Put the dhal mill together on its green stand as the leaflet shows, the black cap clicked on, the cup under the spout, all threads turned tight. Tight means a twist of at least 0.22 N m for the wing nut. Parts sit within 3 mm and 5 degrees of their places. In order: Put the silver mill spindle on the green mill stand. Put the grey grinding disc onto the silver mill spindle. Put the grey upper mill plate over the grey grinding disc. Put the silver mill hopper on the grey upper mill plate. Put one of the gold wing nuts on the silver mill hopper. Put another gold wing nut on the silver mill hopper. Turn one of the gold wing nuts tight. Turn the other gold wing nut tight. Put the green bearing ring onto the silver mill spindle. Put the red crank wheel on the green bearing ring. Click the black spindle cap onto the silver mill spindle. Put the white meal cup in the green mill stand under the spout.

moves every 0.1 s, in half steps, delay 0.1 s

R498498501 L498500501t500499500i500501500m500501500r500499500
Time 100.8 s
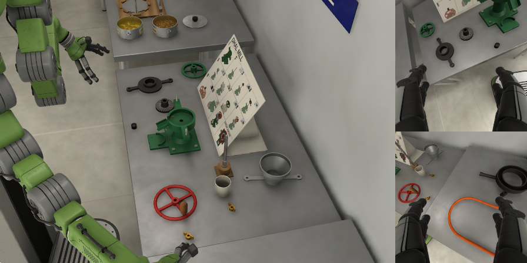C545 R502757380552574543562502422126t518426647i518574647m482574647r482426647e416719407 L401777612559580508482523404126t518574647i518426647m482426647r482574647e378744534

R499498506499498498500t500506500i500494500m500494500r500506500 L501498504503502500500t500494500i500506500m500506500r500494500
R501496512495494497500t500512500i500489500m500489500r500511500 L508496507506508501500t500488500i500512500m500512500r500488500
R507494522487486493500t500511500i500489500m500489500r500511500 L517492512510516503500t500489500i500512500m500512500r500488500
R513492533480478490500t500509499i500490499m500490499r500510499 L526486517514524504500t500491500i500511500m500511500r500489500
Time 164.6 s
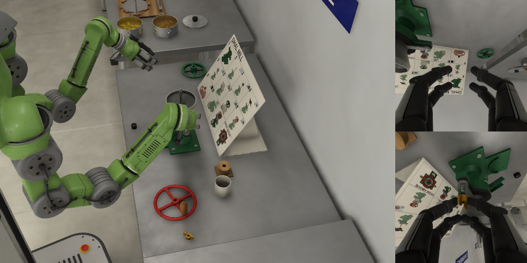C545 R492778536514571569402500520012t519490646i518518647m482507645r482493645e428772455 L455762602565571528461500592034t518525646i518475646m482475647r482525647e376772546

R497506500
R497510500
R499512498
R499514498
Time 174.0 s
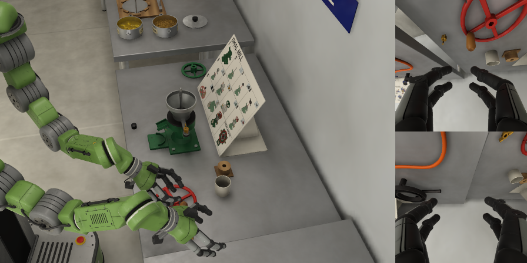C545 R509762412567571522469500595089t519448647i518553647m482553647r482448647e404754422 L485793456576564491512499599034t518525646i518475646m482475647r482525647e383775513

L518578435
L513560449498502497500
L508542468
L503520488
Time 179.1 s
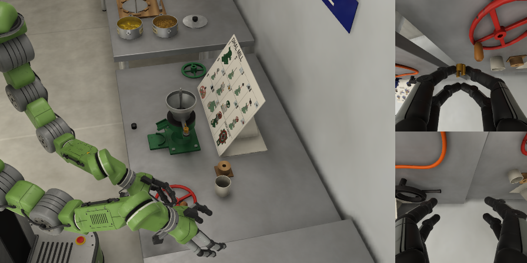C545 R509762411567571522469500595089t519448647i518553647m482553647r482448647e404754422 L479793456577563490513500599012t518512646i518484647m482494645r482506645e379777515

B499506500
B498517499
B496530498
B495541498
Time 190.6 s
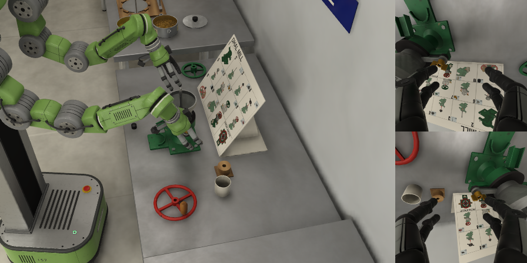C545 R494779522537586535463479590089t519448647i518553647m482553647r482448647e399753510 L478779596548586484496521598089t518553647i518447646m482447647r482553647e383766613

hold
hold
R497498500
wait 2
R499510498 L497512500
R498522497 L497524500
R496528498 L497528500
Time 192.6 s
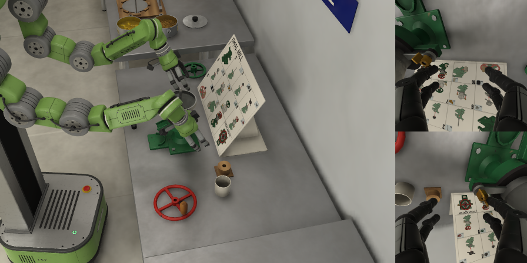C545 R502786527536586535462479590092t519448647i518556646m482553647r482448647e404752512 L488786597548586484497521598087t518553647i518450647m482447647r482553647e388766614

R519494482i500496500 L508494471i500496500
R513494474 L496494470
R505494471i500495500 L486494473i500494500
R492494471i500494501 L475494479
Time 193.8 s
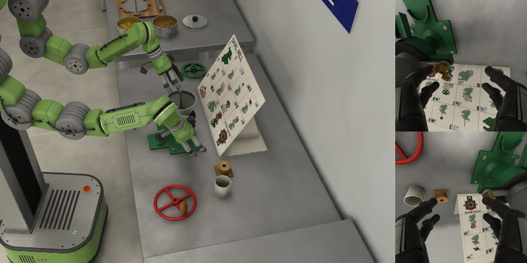C545 R496785519537586535463479591084t519447647i518547647m482553647r482448647e400754509 L479786592548586484496521598095t518553647i518441646m482447647r482553647e382768612

R481502518i500505500 L483502521i500506500
R486502524i500506500 L491502527i500507501
R491504527i500507500 L501502530i500507501
R501502527i500508500 L512502529i500508501
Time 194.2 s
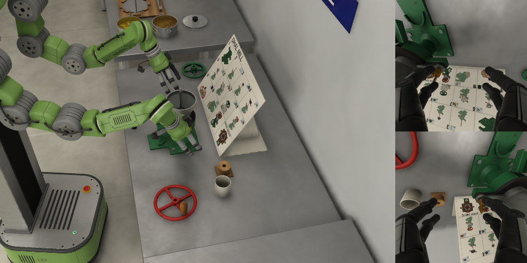C545 R493786523537586535463479590085t519447647i518548647m482553647r482448647e398756511 L478786597548586484496521598093t518553647i518443646m482446647r482553647e380769614

R510502525i500509500 L520500520i500508501
R516502520i500509499 L524500511
R521502514500500500500i500508499 L525500503i500506501
R522500505i500504499 L524500499
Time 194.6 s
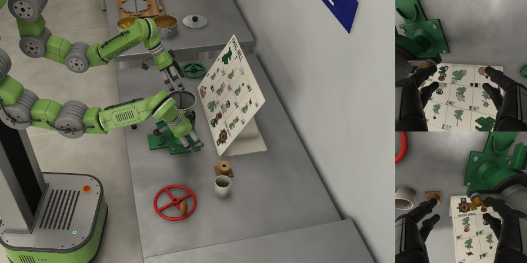C545 R496787527536586535462479590092t519447647i518556647m482553647r482448647e400755512 L482787599548586483497521598088t518553647i518448647m482447647r482553647e384768614

R521498501 L523498494
R520496497i500500499 L523498490
R521496494i500498500 L520496487i500499500
R521494491i500496501 L515494480i500497500
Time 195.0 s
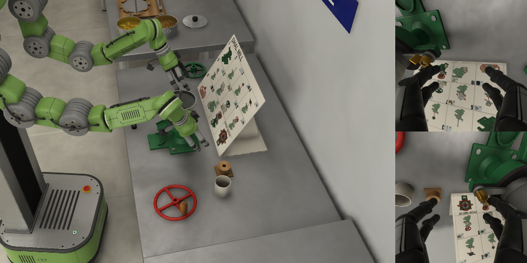C545 R501786527536586535462479590095t519448647i518559645m482553647r482448647e404752512 L487786598548586484496521598083t518553647i518454647m482447647r482553647e388766614

R519494485i500495501 L510492474i500495499
R514494476i500494501 L501494472i500493499
R508494471i500493501 L491494472i500492499
R496496470i500492501 L480494475i500491499
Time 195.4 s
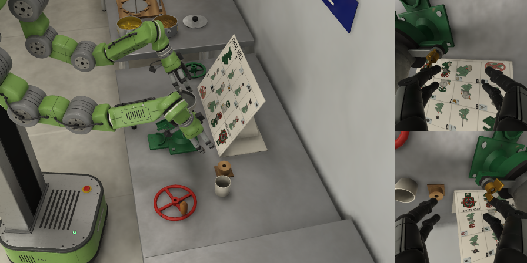C545 R505786523536586535463479590095t519448647i518558646m482553647r482448647e407749510 L488785593548586484496521598084t518553647i518453647m482447647r482553647e389765612

R485496471i500491501 L474494483i500490499
R475494479i500491501 L471496492
R470496488i500492501 L473498498i500493499
R469498496 L474502503
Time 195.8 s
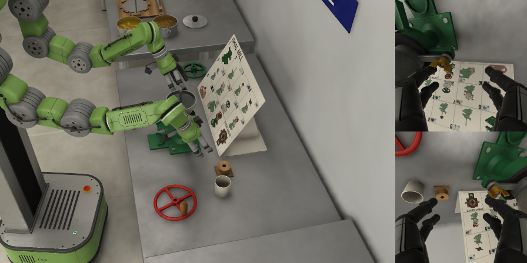C545 R501785519537586535463479591088t519447647i518551647m482553647r482448647e404751509 L484785591548586484496521598093t518553647i518444646m482447647r482553647e385766611

R471500502 L477502506i500498500
R475502507i500499500 L479504509i500501500
R477502510i500502500 L479506512i500503501
R480502513i500504500 L481506518i500505501
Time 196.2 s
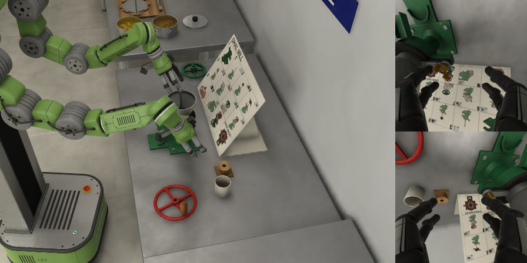C545 R496785519537586535463479591083t519447647i518546647m482553647r482448647e400753509 L480786592548586484496521598097t518553647i518440646m482447647r482553647e382768612

R481502518i500505500 L482504522i500507501
R485502522i500506500 L490500526i500509501
R488504527i500507499 L498502530i500510501
R498504527i500508499 L511500530i500511501
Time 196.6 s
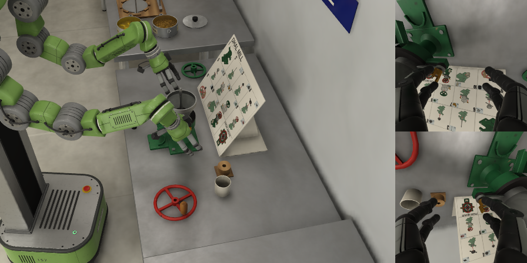C545 R493786524537586535463479590085t519447647i518548647m482553647r482448647e398756511 L477787597548586484496521598093t518553647i518443646m482446647r482553647e379769614

R508504527i500509499 L519502524i500510501
R517500522i500509499 L524500514i500509501
R520502515i500509499 L527500505
R521498507i500505499 L524500499
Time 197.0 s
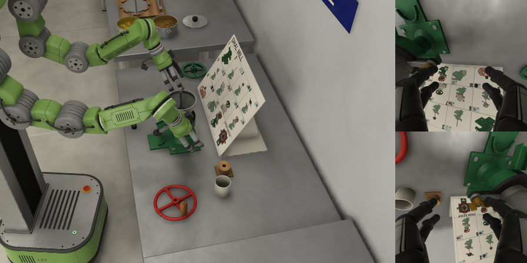C545 R496787527536586535462479590092t519447647i518555646m482553647r482448647e400755512 L482787599548586483497521598087t518553647i518450647m482447647r482553647e383768615

R521498501 L522500495i500503500
R522496498i500501500 L521498491i500499500
R522496495i500499500 L520496490i500497500
R521496491i500497501 L514498492i500495500
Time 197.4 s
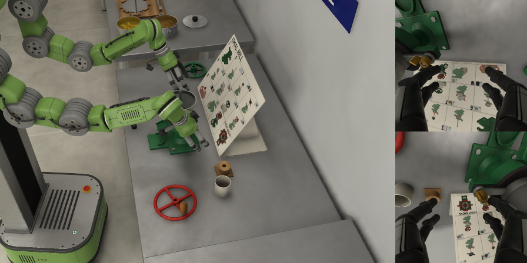C545 R501787527536586535462479590096t519448647i518559646m482553647r482448647e404752512 L486787598548586484496521598083t518553647i518454647m482447647r482553647e387766614

R519496485i500495501 L505498496i500494500
R514494479i500493501 Li500493500
R510494474i500492501
R502496480i500491501 Li500493499
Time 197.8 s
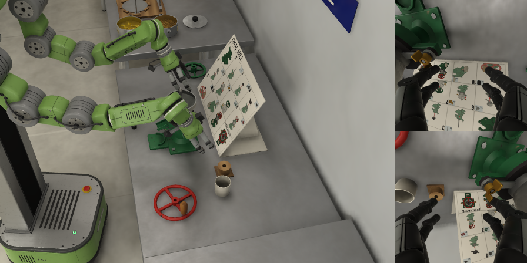C545 R505786523536586535463479590094t519448647i518557646m482553647r482448647e407749510 L487787598548586484496521598086t518553647i518451647m482447647r482553647e388766614

Ri500491501 Li500493499
R498498497i500492501 Li500492499
Ri500492501 Li500492499
Li500492498
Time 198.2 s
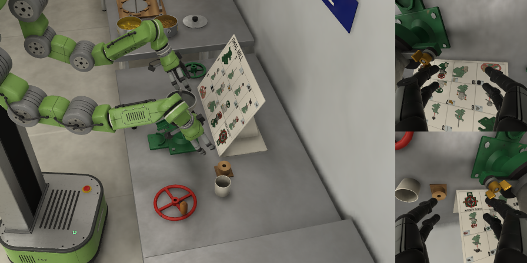C545 R505786523537586535463479590089t519447647i518553647m482553647r482448647e407749510 L487787598548586484496521598088t518553647i518449647m482447647r482553647e388766614

Li500492498
Ri500495500 Li500492498
hold
hold
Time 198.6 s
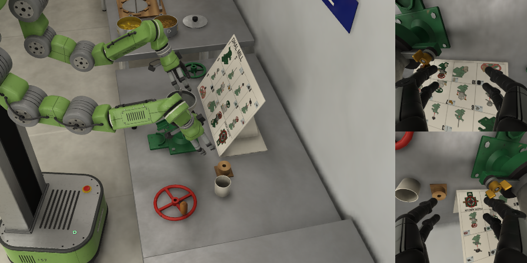C545 R505786523537586535463479590087t519447647i518551647m482553647r482448647e407749510 L487787598548586484496521598090t518553647i518447646m482447647r482553647e388766614

Ri500497500 Li500493499
Ri500498500
R493498491i500499500 L501496489
R487496480 L507494479
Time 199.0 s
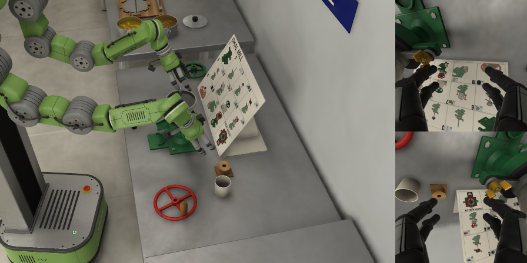C545 R505786522537586535463479590088t519447647i518551647m482553647r482448647e407749510 L488787598548586484496521598090t518553647i518447646m482447647r482553647e388766613

R479496476i500499500 L506492472
R474496483i500499500 L496494470
R471498492i500500501 L485494471i500495500e497506490
R472498499 L475494479i500496500e491508495
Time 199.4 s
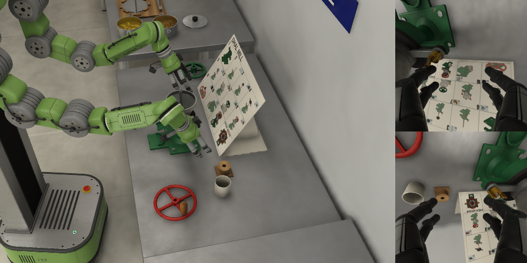C545 R500785519537586535463479591088t519447647i518551647m482553647r482448647e403751509 L487786592548586484496521598094t518553647i518443646m482447647r482553647e388765611

R472500504i500501500 L473496488i500498500e488508497
R475500510 L472496497e486506501
R477502513i500502499 L474500503i500501500e488506501
R480502516i500504500 L478502507i500503500e488508504
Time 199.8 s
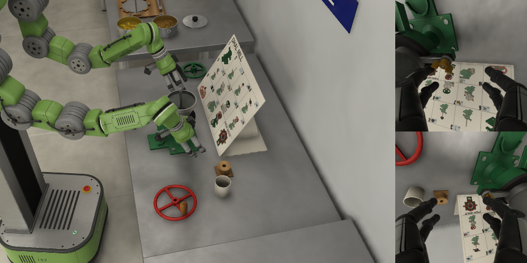C545 R495786520537586535463479591086t519447647i518549647m482553647r482448647e399754509 L482785591548586484496521598095t518553647i518442646m482447647r482553647e385767611

R483502521i500505500 L479504509
R487504526i500506500 L480506510i500505501
R497502528i500507499 L480504513i500505501
R505502526 L481504518i500506501
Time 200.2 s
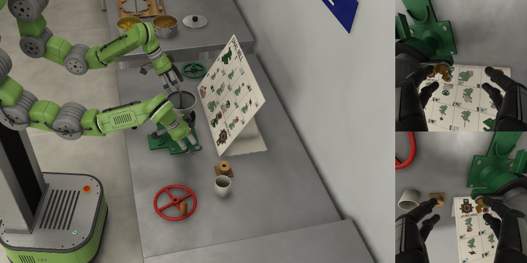C545 R494786524537586535463479590086t519447647i518550647m482553647r482448647e397756511 L479786592548586484496521598094t518553647i518443646m482447647r482553647e382769612

R515502522i500507499 L485504522i500507501
R519502518i500507499 L491502527i500507501
R523500510 L502502529i500508501
R522498503 L511502527i500508500
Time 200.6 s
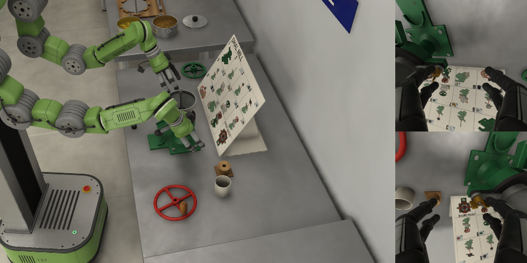C545 R497787527536586535462479590092t519447647i518556646m482553647r482448647e401754512 L477787597548586484496521598092t518553647i518445647m482447647r482553647e380770614

R522496498i500501500 L520502520i500507500
R522496495 L524500511i500506500
R523496490i500497501 L525498503
R520496484i500496501 L523498497i500504500
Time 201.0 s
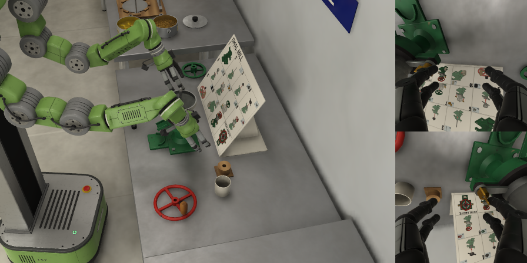C545 R502787527536586535462479590096t519448647i518559646m482553647r482448647e405751512 L482787600548586483496521598086t518553647i518451647m482447647r482553647e384768615

R515494478i500494501 L522500493i500501500
R508494471i500493501 L523498490i500498500
R498494471i500492501 L520496484i500496500
R485496471i500491501 L517494479i500495500
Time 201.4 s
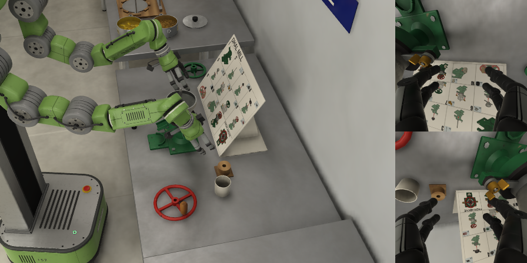C545 R504786522537586535463479590094t519448647i518557646m482553647r482448647e407749510 L487787598547586484496521598084t518553647i518453647m482447647r482553647e388767614

R475496479i500491501 L510492474i500494500
R469498486 L501492472i500493500
R469500496i500494500 L491492472i500492500
R471500502 L480494475i500492500
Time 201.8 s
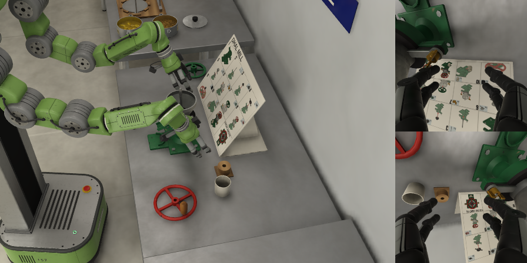C545 R500785519537586535463479591086t519447647i518550647m482553647r482448647e403751509 L488786593548586484496521598086t518553647i518450647m482447647r482553647e389766612

R474500505i500498500 L475496484i500492499
R476502509i500501500 L471496492
R478502515i500503500 L473498501i500495499
R479504519i500505500 L475500504i500497499
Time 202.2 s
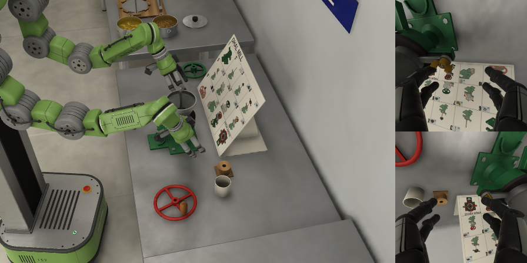C545 R495786520537586535463479590083t519447647i518546647m482553647r482448647e399754509 L484785591548586484496521598093t518553647i518444647m482447647r482553647e385767611

R485502522i500507500 L478504507
R491504527i500508500 L479504509i500501500
R501502527i500509499 L481504512i500504500
R510502525i500509499 L480504516i500505501
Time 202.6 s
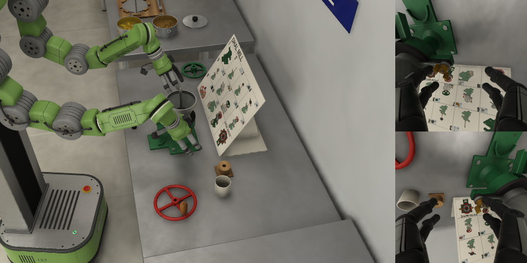C545 R494787525536586535463479590086t519447647i518549647m482553647r482448647e397756512 L479786592548586484496521598096t518553647i518441646m482447647r482553647e382768612

R518500519i500509499 L483504521i500507501
R521500514i500508499 L487504526i500508501
R522498505i500505499 L497502528i500509501
R522498503 L507502528i500509501
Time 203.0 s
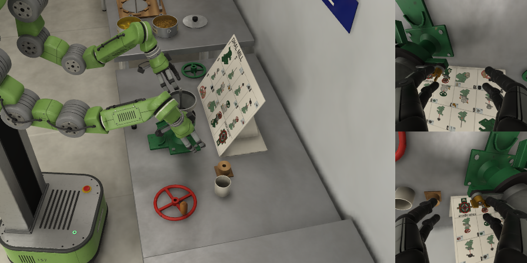C545 R498788527536586535462479590093t519447647i518556646m482553647r482448647e401754512 L477787596548586484496521598093t518553647i518443646m482447647r482553647e379770614

R520496500i500501500 L517502522i500508501
R515496493i500499501 L524502514i500507501
R511498489i500496501 L527500505
R509500483i500494501 L524500499
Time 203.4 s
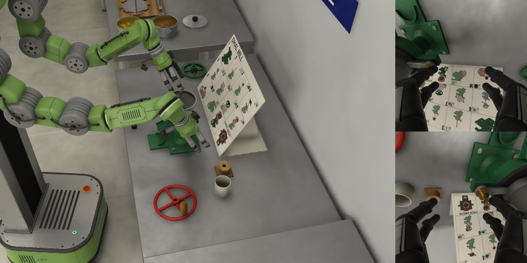C545 R501787526536586535462479590098t519448647i518561645m482553647r482448647e404751512 L482788600548586483497521598087t518553647i518450647m482447647r482553647e383768615

R506500485i500492501 L522498495i500503500
Ri500489502 L522498493
Ri500487502 L520496490i500498500
Ri500485502 L516496488i500496500
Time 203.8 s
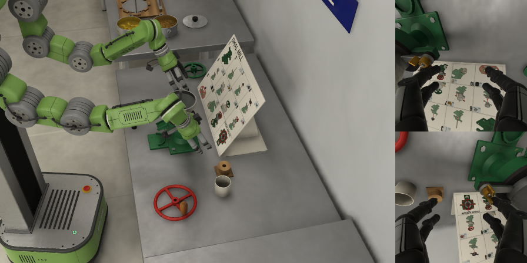C545 R502787525536586535462479590099t519448647i518563645m482553647r482448647e404751511 L486787599548586484496521598083t518553647i518454647m482447647r482553647e387767614

Ri500483502 L509496485i500494500
Ri500481502 L505496481i500493500
Ri500480502 L502498480i500491499
Ri500479501 Li500488499
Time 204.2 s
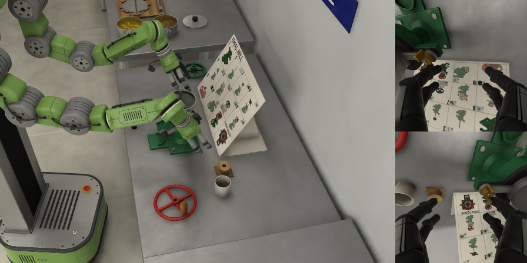C545 R502787526536586535462479590096t519448647i518560646m482553647r482448647e404751511 L487787597548586484497520598081t518553647i518456647m482447647r482553647e388766613

Ri500479501 Li500486499
Ri500479501 Li500484498
Ri500478501 Li500482498
Li500480497
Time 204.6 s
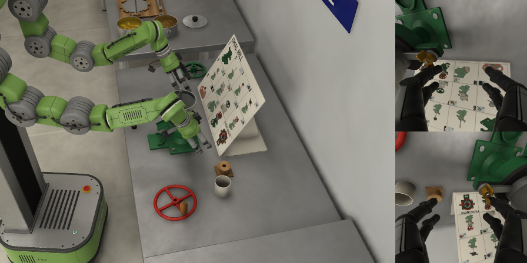C545 R502787526536586535462479590094t519447647i518557646m482553647r482448647e404751511 L487787597548586483497521598081t518553647i518455647m482447647r482553647e388766613

Ri500477501 Li500479497
Ri500477500 Li500478497
Ri500477500 L499498488i500477496
Ri500476500 Li500477496
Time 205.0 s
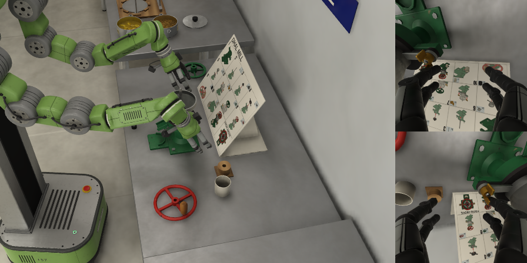C545 R502787526536586535462479590092t519447647i518556646m482553647r482448647e404751511 L488787597548586484497520598084t518553647i518453648m482447647r482553647e388766613

Li500476495
Ri500476500 Li500476495
R498500491 L498496491i500475494
R496498495i500475500 L498494494i500475494
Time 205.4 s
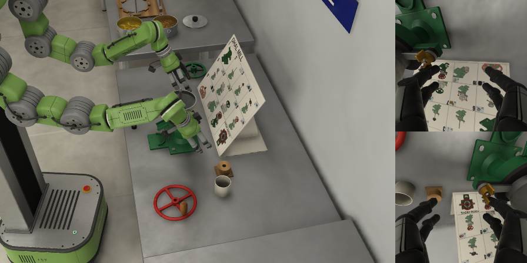C545 R502787526536586535462479590091t519447647i518554646m482553647r482448647e404751511 L488788598548586484496520598087t518553647i518450647m482447647r482553647e388766613

R493494501i500476499 L498492501i500475494
R492488503i500477499 L498486507i500476494
R493480498 L496478511
R495470491i500483499 L496470511499500498500i500484496
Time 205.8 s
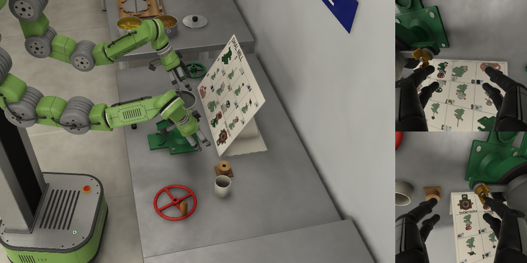C545 R501786528536586535463479590084t519447647i518547647m482553647r482448647e403751512 L488786600548586484497520598098t518553647i518438645m482447647r482553647e388766614

R496466488500504503500i500485499 L492466506499504496500i500489497
R497472487498506507500t500503500i500492499m500497500r500503500 L490468500501508494500t500497500i500502501m500503500r500497500
R495484494497510512500t500509500i500504500m500492500r500508500e518482504 L488478491501516489500t500491500i500520504m500508500r500491500e501496502
R496488501497516515500t500512500i500511500m500489500r500511500 L489484486502522483500t500490500i500521504m500511500r500488500
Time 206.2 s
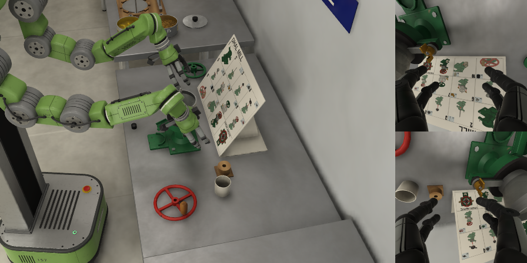C545 R501781526534588533468479592072t519451647i518539646m482550647r482450647e405748512 L487780599551584481504520598098t518549647i518436644m482450647r482550647e388765615

R492490506498522520500t500510500i500509500m500489500r500512500 L487492480501526479500t500494500i500518502m500512500r500488500
R491492507496526524500t500507500i500505500m500488500r500512500 L485492478500528477500i500514501m500512500r500488500
R489494506495528527500t500508500m500488500r500512500 L486496476500528477500t500499500i500513500m500512500r500488500
R489496506495528527500t500512500m500488500r500512500 L486498476501528476500t500496500i500512500m500512500r500488500
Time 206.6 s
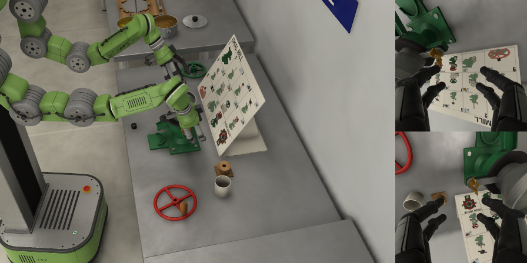C545 R499780527525594525488477597069t519463647i518548647m482536647r482465647e409741515 L484778595558576471525517595071t518543647i518457647m482464647r482535647e381770616

R491498507495528527500t500512500m500489500r500511500 L486496473501530476500t500494500i500512500m500511500r500489500
R489498506495528527500t500505500m500494500r500506500 L487496474503530478500t500489500i500512500m500505500r500495500
R491498507495528527500t500501500i500499500m500498500r500502500 L487496474503530478500t500488500i500512500m500505500r500496500
R491500507495528527500t500509497i500484499m500487496r500513496 L487498474500530477500t500488500i500505500
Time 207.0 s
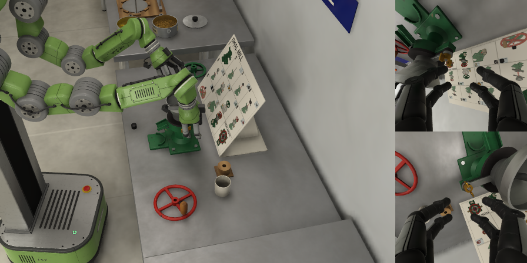C545 R497780528511598519511480597060t519472647i518548647m482527647r482474647e414732517 L482778589563567460546509588045t518532647i518471647m482473647r482526647e376774616

R492500506494526525500t500503500i500498500m500498500r500501500e533454510 L489498476500528477500t500495500i500505500e490510503
R491498505495524522500i500495500 L490498480501526479500i500502500m500502500r500498500
R491498505496518518500i500495500 L490496485500520484500t500496499i500508498m500507498r500493498
R491498502499512511500i500488500 L491498489500512490500t500498500i500501500m500499500r500501500
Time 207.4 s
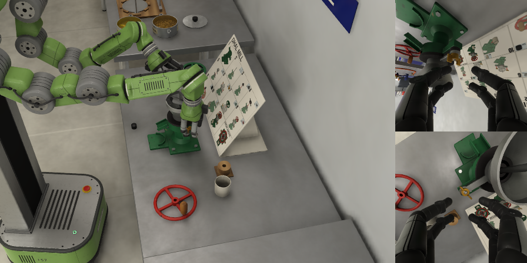C545 R496780529498599515530487594048t519476647i518540647m482524647r482476647e420723519 L481777585563558449562501578034t518526647i518476646m482477647r482522646e373777617

R493498501499506506500i500488500 L495498494m500498500r500502500
Rt500501500i500491500m500499500r500502500e506512501 Le510508500
Rt499500500i500493500m500501500r500500499
Rr500499500
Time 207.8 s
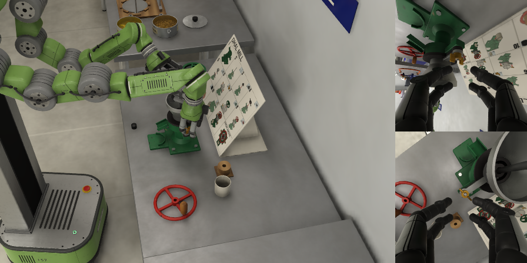C545 R495780529495599514533488594035t518476647i518527647m482524647r482476646e421723519 L480777584563557448564500577033t518525647i518476646m482476646r482524646e372778617

Rt500499500i500497500m500501500r500499500
R497500502 L499500498
R495506507499504498500 L499506493500502500500
R494514512500508497500 L500516487
R494526515502510499500 L502526483502502499500
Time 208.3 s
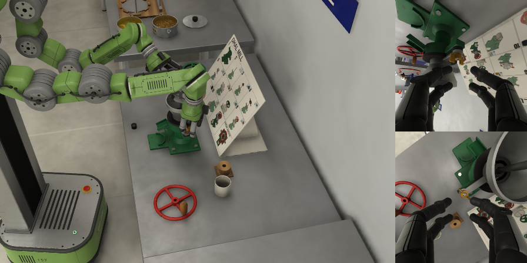C545 R495781530496599514535488593034t518475647i518525647m482525647r482475646e420725520 L481778583563557447564500577033t518525647i518476646m482476646r482524646e372778617

R494530515500508500500 L502530480502502499500
R494528512500506500500 L500526487500502500500
R495520507 L499518496
hold
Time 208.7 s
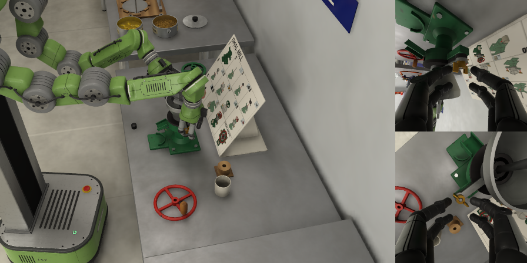C545 R495787533497599515539488591034t518475647i518525647m482525647r482475646e419729521 L481784580562557447565500576033t518525647i518476646m482476646r482524646e372779616

L497502500
Rt500501500i500499500m500499500 Lt500499500
Rt500507500i500494500m500493500r500506500 Lt500494500i500506500m500506500r500494500
Rt500512500i500488500m500488500r500512500 Lt500488500i500512500m500511500r500489500
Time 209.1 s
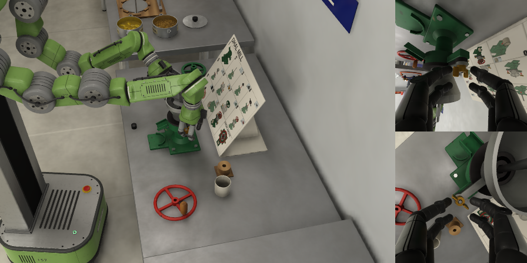C545 R495788533497599515539488591030t518477647i518523647m482523647r482476647e419729521 L481785580562557447565500576030t518523647i518477647m482476647r482523646e371780616

Rt500512500i500488500m500488500r500512500 Lt500488500i500512500m500512500r500488500
Rt500505498i500493498m500493498r500506498 Lt500496498i500506498m500506498r500495498
Rt500512494i500483492m500483492r500516493 Lt500487494i500518492m500518492r500483492
Rt500520489i500473484m500475485r500524486 Lt500477488i500531482m500529483r500471483
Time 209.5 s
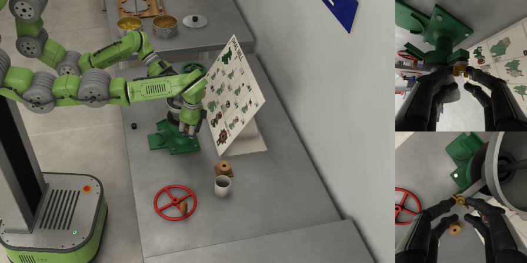C545 R495788533497599515539488591014t518484646i518514646m482509644r482490644e419729521 L481785580562557447565500576014t518515646i518485646m482490644r482511644e371780616

R497498500500504500500t500524487i500468481m500473483r500527484 L497498500500506500500t500473485i500536477m500531480r500468480
R496496498500512500500t500526485i500465478m500475483r500525483 L497496500500512500500t500476487i500533481m500522486r500477486
R493496498498524501500t500526485i500465478m500475483r500526483 L500498500500522500500t500477488i500531483m500521488r500479488
R493496498497534500500 L498498501500532500500t500476487i500533481m500523486r500477486
